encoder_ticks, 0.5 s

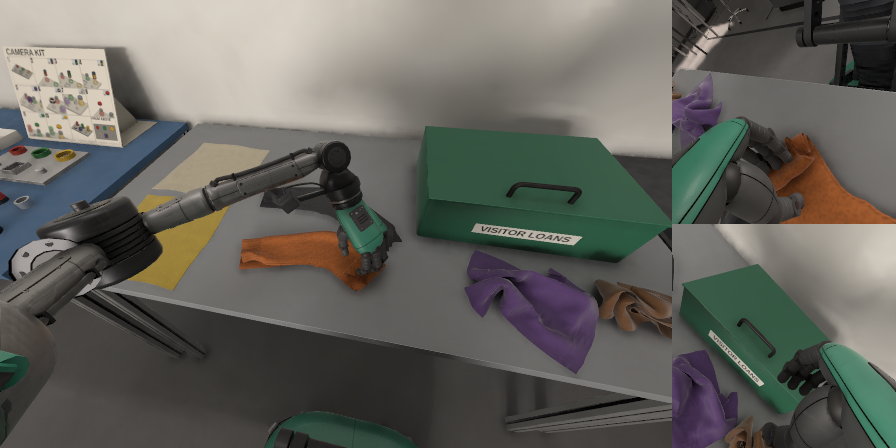R joints 79 99 -49 121 97 -71 12, 427 -374 283, 0 0 -100, 98 21 0, 47, tips 15 16 124, 21 78 125, 4 78 125, -13 78 122, -27 80 109. L joints 69 32 -69 91 93 -85 -73, 443 52 31, 8 11 -99, 59 80 14, 35, tips 15 -22 124, 21 -72 126, 4 -72 125, -13 -72 122, -28 -74 109. Torso joints 230. Base. Head 12 40. Camera 143 17 479, 65 15 -74, 20 -98 -3
2948,3180,1489,3419,3149,1241,2186,47,15,16,124,21,78,125,4,78,125,-13,78,122,-27,80,109,2829,2415,1260,3086,3109,1078,1217,35,15,-22,124,21,-72,126,4,-72,125,-13,-72,122,-28,-74,109,230,0,0,2048,2179,2505

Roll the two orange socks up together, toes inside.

2948,3180,1489,3419,3149,1241,2186,47,15,16,124,21,78,125,4,78,125,-13,78,122,-27,80,109,2896,2397,1230,3161,3029,1029,1332,38,15,-20,124,21,-73,126,4,-73,125,-13,-74,122,-28,-76,109,230,0,0,2048,2179,2504
